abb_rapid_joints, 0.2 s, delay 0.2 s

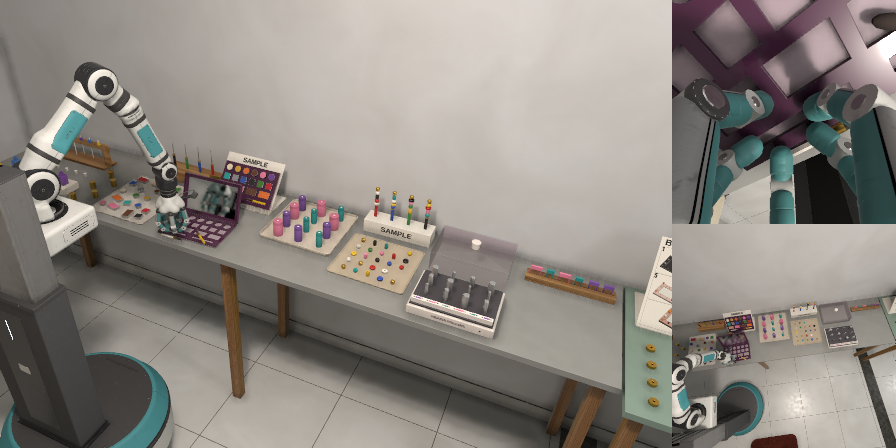R joints 19 38 121 1 21 157, 468 -141 28, 0 0 -100, -100 -5 0, 33, tips 0 -26 147, 28 -3 147, 19 15 145, -15 17 145, -28 -2 147. Torso joints 722. Base. Camera -910 -1374 1219, 78 32 -55, 40 -92 4
MoveAbsJ [19.3,38.1,120.8,0.6,21.0,157.3], vmax, fine, tool0;
g_MoveTo 32.6;
Set_thumb [0.0,-26.1,146.8];
Set_index [28.0,-2.6,146.6];
Set_middle [18.5,14.8,145.2];
Set_ring [-15.2,17.5,145.4];
Set_little [-28.0,-2.0,146.6];
Set_torso [721.9];
Set_base [0.0,0.0,0.0];

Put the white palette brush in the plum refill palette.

MoveAbsJ [19.3,35.0,121.7,0.6,23.2,157.4], vmax, fine, tool0;
g_MoveTo 35.7;
Set_thumb [0.0,-26.2,146.8];
Set_index [24.9,-8.3,146.4];
Set_middle [15.4,20.6,146.9];
Set_ring [-15.2,20.6,146.6];
Set_little [-25.0,-8.2,146.2];
Set_base [0.0,-0.2,0.0];
